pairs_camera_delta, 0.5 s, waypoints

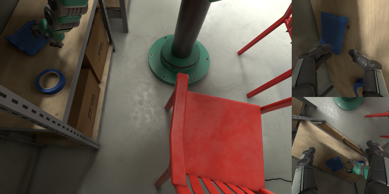R -210 -546 584, -1 40 91, 58 75 -32, 126, tips 0 -75 146, 12 74 147, -12 74 147. L -432 -250 712, -67 5 74, 64 52 56, 42, tips 0 30 145, 12 -29 147, -12 -29 147. Camera 1226, 1 -40 -91

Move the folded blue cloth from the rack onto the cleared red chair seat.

R: position x=+0 y=+0 z=+0 | L: position x=-55 y=-13 z=+46 rotation rx=-0.2 ry=+2.9 rz=+4.5 grip=+1 thumb thumb_x=+0 thumb_y=+0 thumb_z=+0 index index_x=+0 index_y=+0 index_z=+0 middle middle_x=+0 middle_y=+0 middle_z=+0
